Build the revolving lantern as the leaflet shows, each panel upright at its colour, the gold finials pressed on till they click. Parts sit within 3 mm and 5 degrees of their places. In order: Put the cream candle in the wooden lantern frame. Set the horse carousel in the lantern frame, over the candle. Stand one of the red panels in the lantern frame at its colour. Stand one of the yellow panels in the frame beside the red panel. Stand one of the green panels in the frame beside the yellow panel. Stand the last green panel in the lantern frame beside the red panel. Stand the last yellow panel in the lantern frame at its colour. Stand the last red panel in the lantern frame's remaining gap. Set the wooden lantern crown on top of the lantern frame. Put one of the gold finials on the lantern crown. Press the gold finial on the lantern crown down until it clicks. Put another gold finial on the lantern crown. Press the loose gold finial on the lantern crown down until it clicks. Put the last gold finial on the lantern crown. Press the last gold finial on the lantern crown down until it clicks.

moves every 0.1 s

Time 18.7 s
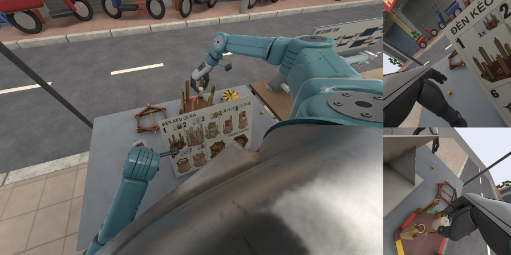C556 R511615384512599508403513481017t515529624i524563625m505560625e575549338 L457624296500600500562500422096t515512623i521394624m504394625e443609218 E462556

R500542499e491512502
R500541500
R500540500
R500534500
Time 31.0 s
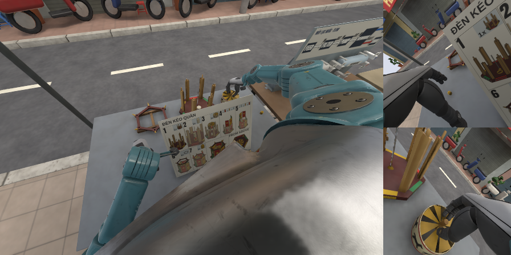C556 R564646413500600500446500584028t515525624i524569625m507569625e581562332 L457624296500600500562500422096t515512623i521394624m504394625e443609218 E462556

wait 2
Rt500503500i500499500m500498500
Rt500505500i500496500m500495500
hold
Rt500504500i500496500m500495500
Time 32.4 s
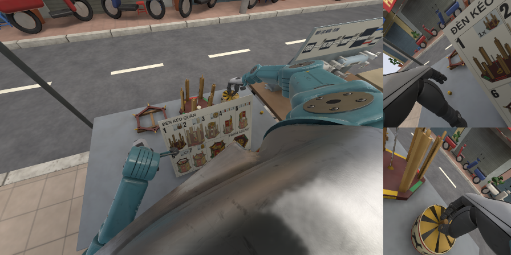C556 R564645413500600500446500584009t515533625i524557626m507557626e581562332 L457624296500600500562500422096t515512623i521394624m504394625e443609218 E462556

Ri500494500
Rt500507499i500497499m500497499
Rt501515495i499495497m499493497
Rt502515496m499493498
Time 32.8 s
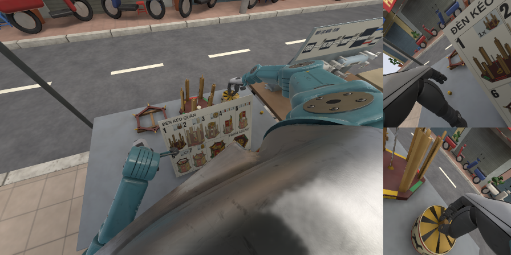C556 R564645413500600500446500584006t515534624i524554626m507557625e581562332 L457624296500600500562500422096t515512623i521394624m504394625e443609218 E462556

Rt502515495i498494497m499493497
Rt502516494i498492497m500492496
Rt502517494m500491496
hold
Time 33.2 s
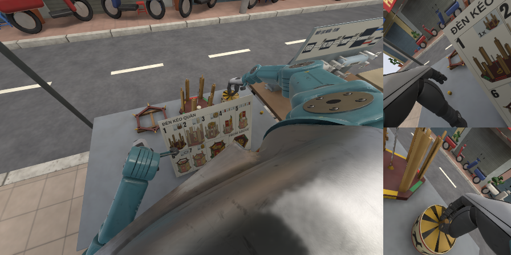C556 R564646413500600500446500584005t515536624i524555625m507556625e581562332 L457624296500600500562500422096t515512623i521394624m504394625e443609218 E462556

hold
R500493500
R500485500
R501478501
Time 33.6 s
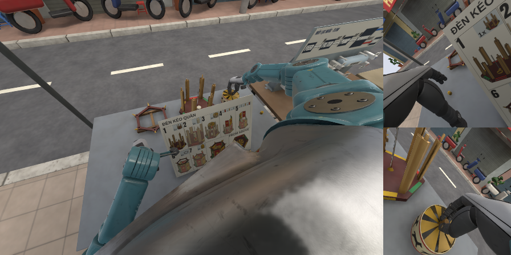C556 R564643413500600500446500584005t515536624i524555625m507556625e583559332 L457624296500600500562500422096t515512623i521394624m504394625e443609218 E462556

R500476500
R500479500
R500484500
R500491500
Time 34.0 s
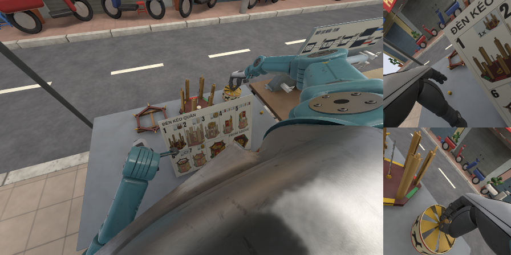C556 R564634413500600500446500584005t515536624i524555625m507556625e587553331 L457624296500600500562500422096t515512623i521394624m504394625e443609218 E462556

hold
hold
hold
R495487498500496500500
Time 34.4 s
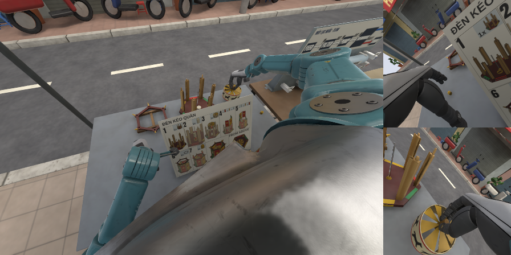C556 R564633412500600500445500584005t515536624i524555625m507556625e588553331 L457624296500600500562500422096t515512623i521394624m504394625e443609218 E462556

R489474496501493500500
R484461494501490500500
R481454493500488500500
R479450492500487500500t502518493m499490495
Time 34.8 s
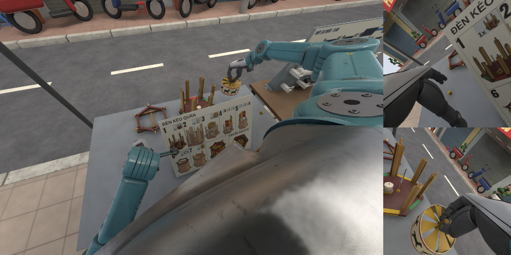C556 R558618410500600501435499576005t515536624i524555625m507556625e592546328 L457624296500600500562500422096t515512623i521394624m504394625e443609218 E462556

R478450492500486500500t502520492i497491496m499489494
R476452491500486500500t502523491i497489496m499488494
R472456489500486500500t502523490i497489495m499487493
R464468486501486500500e497492505
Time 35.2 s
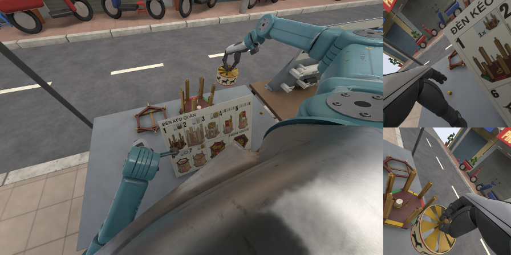C556 R546595406500600502419499559004t516536624i524554625m507556625e594541327 L457624296500600500562500422096t515512623i521394624m504394625e443609218 E462556

R455482484501485500500t502521492i498490496m499489494
R450492483500486500500t501516494i498493497m498491495
R448498482500487501500
R448500481500487501500
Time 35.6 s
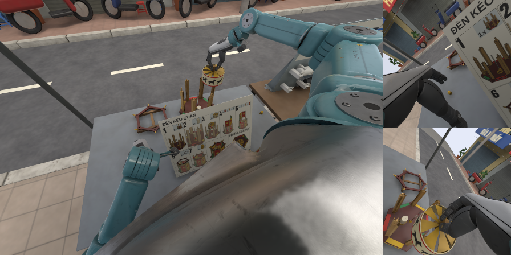C556 R524592398499600503409498541004t516536624i524555625m506556624e590541331 L457624296500600500562500422096t515512623i521394624m504394625e443609218 E462556

R451501482500487500500m500491496
R460500485500489500500
R471500489500492501500
R485500494
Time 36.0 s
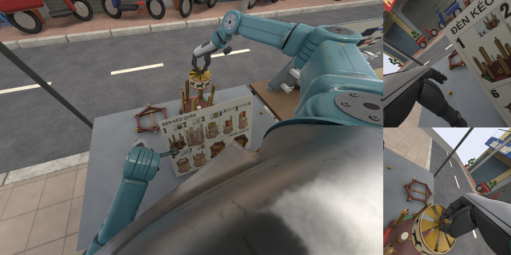C556 R509593392499600503404498527004t516536624i524555625m506556625e583542335 L457624296500600500562500422096t515512623i521394624m504394625e443609218 E462556

hold
hold
hold
R500500501
hold
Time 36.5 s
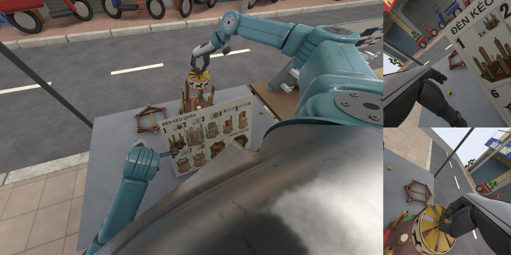C556 R508593392498600503404498527004t516536624i524555625m506556625e582543335 L457624296500600500562500422096t515512623i521394624m504394625e443609218 E462556

R500500500
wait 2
R501510500
R501521500e500501500
R501528501
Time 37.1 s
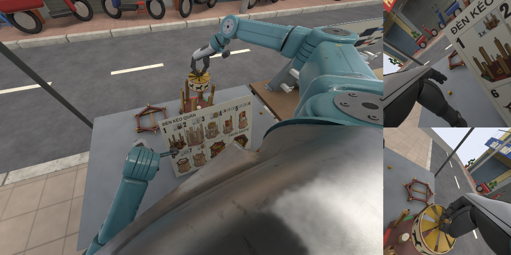C556 R508596392498600503404498527004t516536624i524555625m506556625e582543336 L457624296500600500562500422096t515512623i521394624m504394625e443610218 E462556

R500529501
R500532500
R500531500
R501527500
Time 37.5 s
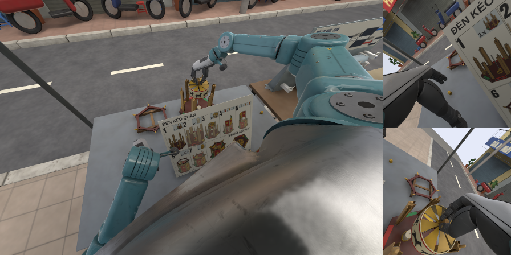C556 R509610392498600503404498527004t516536624i524555625m506556625e580546336 L457624296500600500562500422096t515512623i521394624m504394625e443609218 E462556

R500522500
R500517500t500515495m499490495
R500513500
R501511500
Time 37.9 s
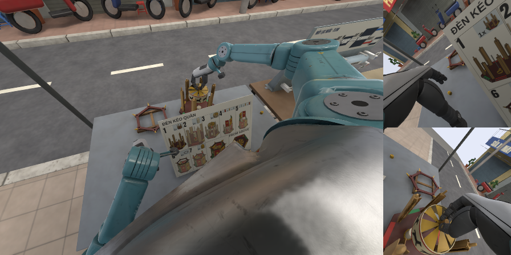C556 R509618392498600503404498527005t515536624i524555625m506556625e579550336 L457624296500600500562500422096t515512623i521394624m504394625e443609218 E462556

R501511500
R500511499
R500509500
R501506500
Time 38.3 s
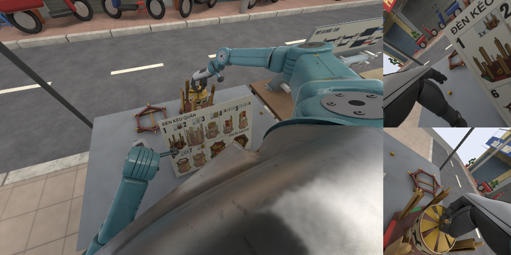C556 R509622392498600503404497527005t515536624i524555625m506556625e578551336 L457624296500600500562500422096t515512623i521394624m504394625e443609218 E462556

R501502500
Rt500517494m500489495
Rt500520492i498491497m500488494
Rt500516494i499493497m499491495
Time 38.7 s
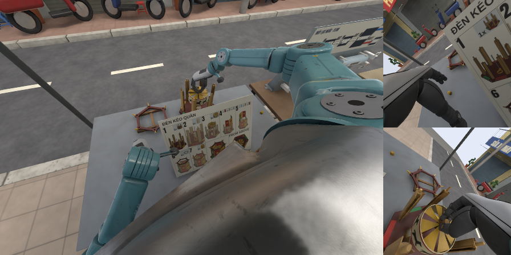C556 R509622393498600503404497527005t515536624i524555625m507556625e578552337 L457624296500600500562500422096t515512623i521394624m504394625e443609218 E462556

Rt500505498i499498499m499496498
R501500499t500499500i500501500m499500500
R501499500t500498500i500502500m500501500
R500498500t500498500i500502500m500502500
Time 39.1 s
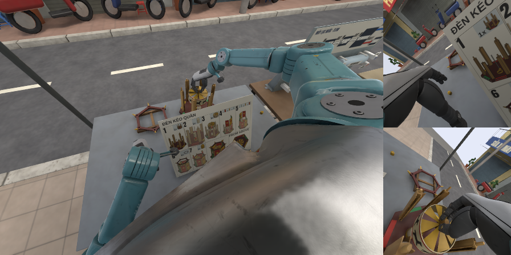C556 R509622392498600503404498527008t515534624i524556625m506558625e578551336 L457624296500600500562500422096t515512623i521394624m504394625e443609218 E462556

R500493500t500498500i500502500m500502500
R500486500t500495500i500507500m500506500
R500482500t500495500i500508500m500507500
R499481500i500506500m500505500
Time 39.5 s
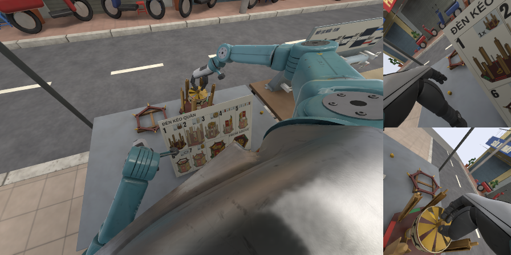C556 R509617392498600503404498527017t515530624i524562625m506563625e579550336 L457624296500600500562500422096t515512623i521394624m504394625e443609218 E462556

R500483500
R500486500
R500491500
hold
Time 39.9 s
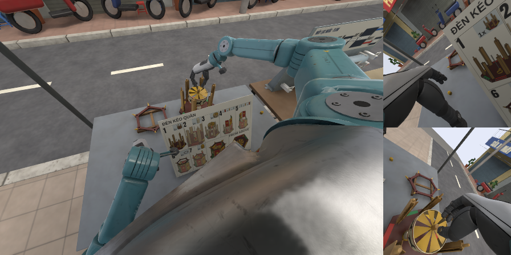C556 R509611392498600503404498527021t515529624i524565625m506565625e580548336 L457624296500600500562500422096t515512623i521394624m504394625e443609218 E462556

hold
hold
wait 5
R500492500 L491491503500504500500
R500484500 L481482507500508500500
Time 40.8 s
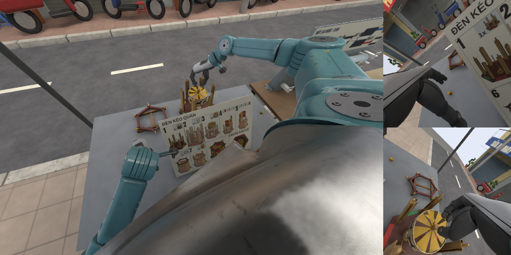C556 R509610392498600503404498527021t515529624i524565625m506565625e580547336 L455622296500600500560500420096t515512623i521394624m504394625e442609219 E462556

R499482500 L472473510500512500500
R499485500 L466467512500515500500e467486515
R500491500 L464463513500517500500e453478517
L463463513500517500500e443469516
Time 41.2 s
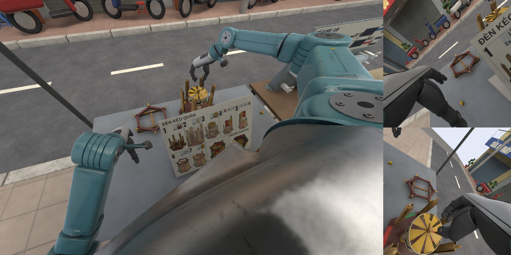C556 R509604392498600503404498527021t515529624i524565625m506565625e581545336 L442609301500600500542500409096t515512623i521394624m504394625e427603225 E462556

R500500500 L463463513500516500500e442464512
L463463513500516500500e454466510
L463463513500516499500e467470509
L464464513500517499500
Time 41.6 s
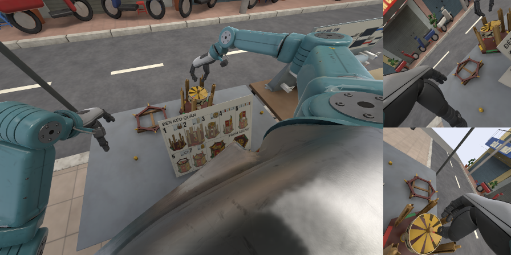C556 R509604392498600503404498527021t515529624i524565625m506565625e581545336 L426593307500600500519500402096t515512623i521394624m504394625e407589230 E462556

L464464513500517500500
L463464513500516500500
L464464513500516500500
L465465512501516500500
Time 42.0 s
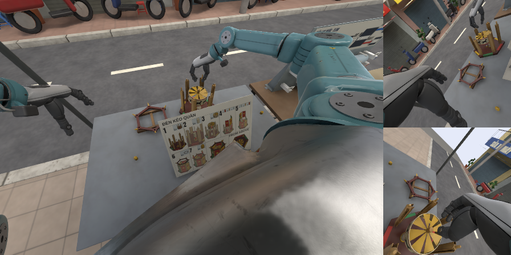C556 R509604392498600503404498527021t515529624i524565625m506565625e581545336 L410577312500600500494500400096t515512623i521394624m504394625e399575235 E462556

L472472510501513500500
L480480507500509500500
L489489504
hold
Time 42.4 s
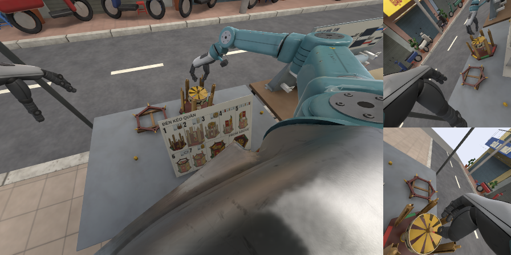C556 R509604392498600503404498527021t515529624i524565625m506565625e581545336 L401568315500600500480500402096t515512623i521394624m504394625e396565238 E462556

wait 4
L500501500
hold
L500501500
hold
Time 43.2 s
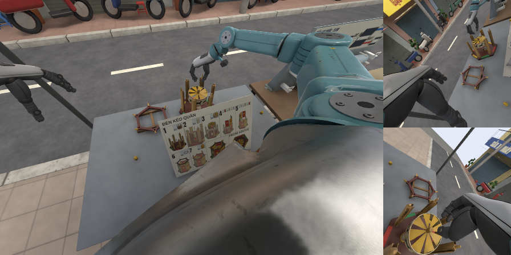C556 R509604392498600503404498527021t515529624i524565625m506565625e581545336 L401568315500600500480500402096t515512623i521394624m504394625e396565238 E462556

hold
hold
B500500496
B500500489
B500500480
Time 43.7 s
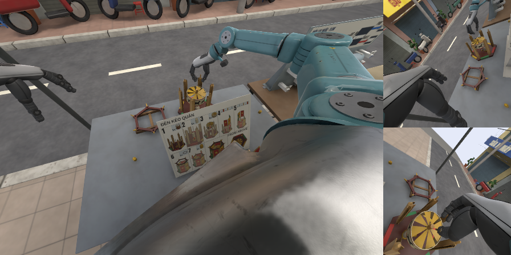C556 R509604392498600503404498527021t515529624i524565625m506565625e581545336 L401568315500600500480500402096t515512623i521394624m504394625e396565237 E462556

B500500472
B500500465
B500500458
B500500451
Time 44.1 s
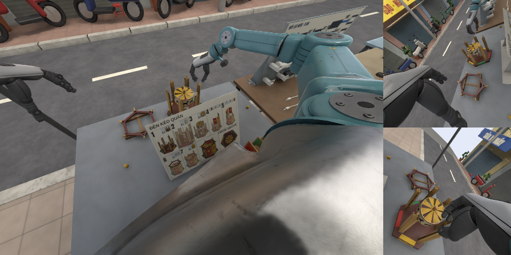C556 R509604392498600503404498527021t515529624i524565625m506565625e579545337 L401568315500600500480500402096t515512623i521394624m504394625e395565236 E462556

B500500445
B500500440
B500500435
B500500430
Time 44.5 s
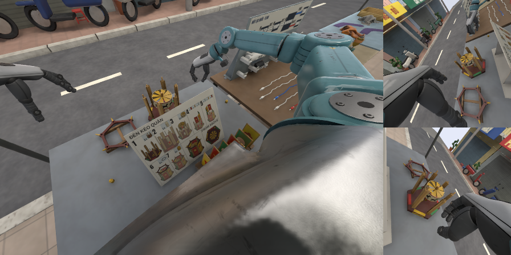C556 R509604392498600503404498527021t515529624i524565625m506565625e578545338 L401568315500600500480500402096t515512623i521394624m504394625e395565235 E462556

B500500426
B500500423
B500500421
B500500420
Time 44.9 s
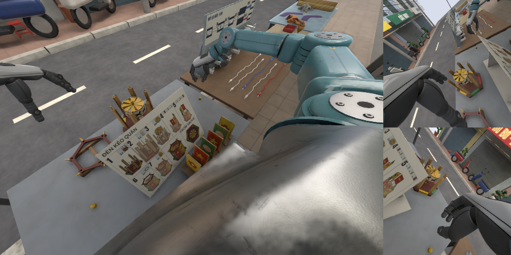C556 R509604392498600503404497527021t515529624i524565625m506565625e578545338 L401568315500600500480500402096t515512623i521394624m504394625e395565234 E462556

B500500420
B500500420
B500500420
B500500422
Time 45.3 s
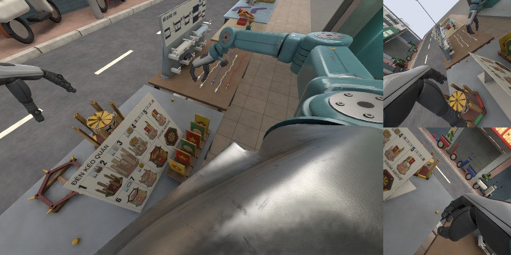C556 R509604392498600503404497527021t515529624i524565625m506565625e578545338 L401568315500600500480500402096t515512623i521394624m504394625e395565234 E462556

B500500426
B500500429
B500500433
B500500438
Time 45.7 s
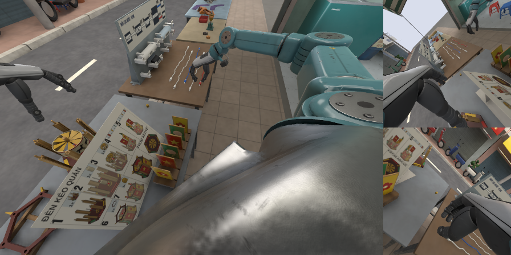C556 R509604392498600503404497527021t515529624i524565625m506565625e579545337 L401568315500600500480500402096t515512623i521394624m504394625e395565235 E462556

B500500443
B500500449
B500500456
B500500463
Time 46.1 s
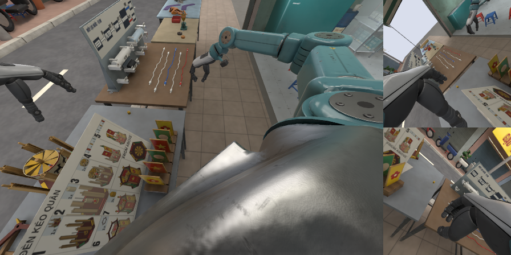C556 R509604392498600503404497527021t515529624i524565625m506565625e580545337 L401568315500600500480500402096t515512623i521394624m504394625e395565236 E462556

B500500470
B500500478
B500500486
B500500494
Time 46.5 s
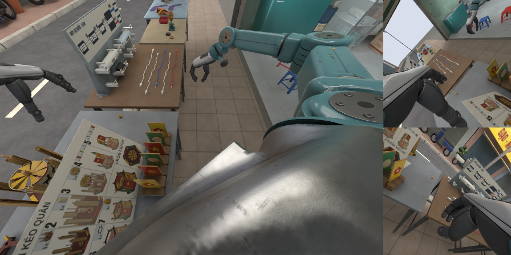C556 R509604392498600503404497527021t515529624i524565625m506565625e581545336 L401568315500600500480500402096t515512623i521394624m504394625e395565238 E462556

hold
hold
E505500
E524500
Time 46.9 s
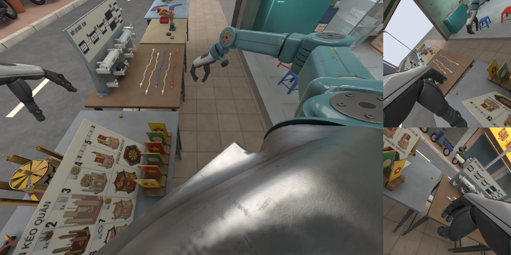C556 R511604392498600503404498528021t515529624i524565625m506565625e583545335 L402568317500600500479500402096t515512623i521394624m504394625e396565239 E462556

E555500
E589499
E616499
E630499
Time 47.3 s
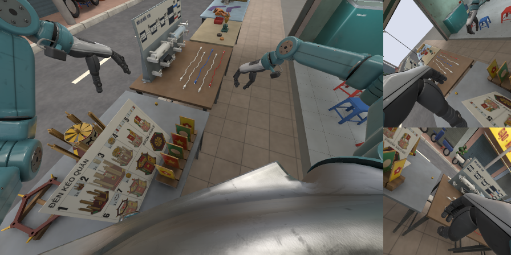C555 R571604376500600503422498563021t515529624i524565625m506565625e616545295 L442568347500600500443500418096t515512623i521394624m504394625e406566278 E485556

E630499
E614500
E586500
E551500
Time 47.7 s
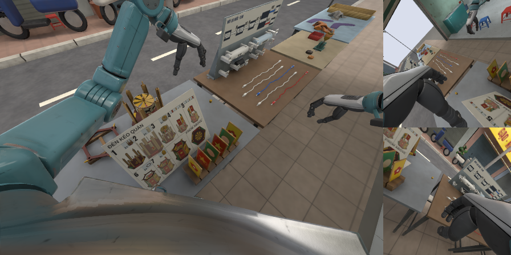C555 R629604326501600503459498591021t515529624i524565625m506565625e632545234 L501568361500600500412500453096t515512623i521394624m504394625e438566315 E512556

hold
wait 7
Li501500500m501500500
Li502500500m502500500
hold
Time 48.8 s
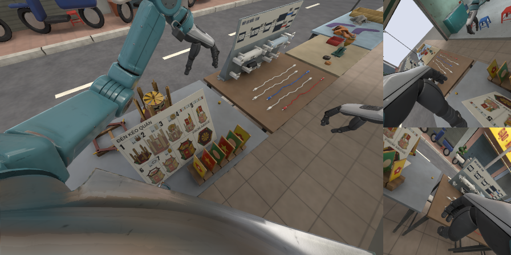C555 R634604320501600503464498593021t515529624i524565625m506565625e632546227 L508568360500600500410500457096t515512623i523395624m506394625e443566318 E515556

Li502500500
hold
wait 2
L501500495500504500500t500497501i500506501m500503500
L501500490501510500500t500492501i500512501m500509500
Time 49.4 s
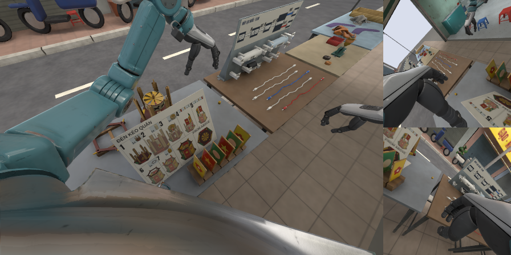C555 R634604320501600503464498593021t515529624i524565625m506565625e632546227 L508568359500600500408500461096t515511623i524398625m506395625e443566318 E515556

L502500485501514500500t500489501i500514501m500512500
L502500482501517500500t500488500i500512500m500512500
L503500481501518500500t500489500i500511500m500512500
L502500481501519500500t500488500i500511500m500512500
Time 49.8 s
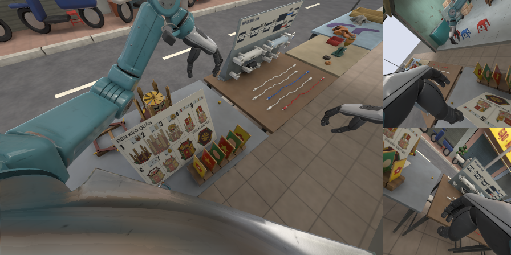C555 R634604320501600503464498593021t515529624i524565625m506565625e632546227 L509568351500600502401500485069t515497624i524414626m506410625e442567318 E515556

L502500481501519500500t500486500i500511500m500512500e495497501
L503500481501519499500t500488500i500511500m500512500e493496502
L503500481501518499500t500489500i500512500m500512500e495496502
L502501481501518500500t500490500i500513500m500512500e494494502
